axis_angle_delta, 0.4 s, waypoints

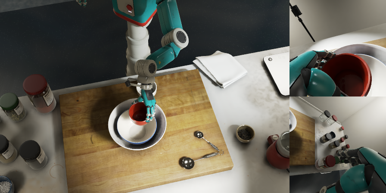R 332 59 467, 0 0 -100, 100 0 0, 63, tips 10 -8 81, 14 69 82, 3 70 83, -8 70 80, -19 69 68. L 479 342 177, 52 -19 -84, -35 -94 0, 63, tips 10 15 78, 14 -74 79, 3 -73 81, -9 -71 80, -18 -67 69. Camera 962 701 1248, -43 -30 -85, -54 84 -2

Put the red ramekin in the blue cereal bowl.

right position: 0.0 0.0 0.0
left position: 2.4 -0.3 -4.4; rotation: 0.96 -0.25 0.10 0.7; thumb: -0.3 -1.3 0.3; index: -0.2 1.1 0.3; middle: 0.1 0.8 0.1; ring: 0.1 0.7 0.2; little: 0.0 0.0 0.0
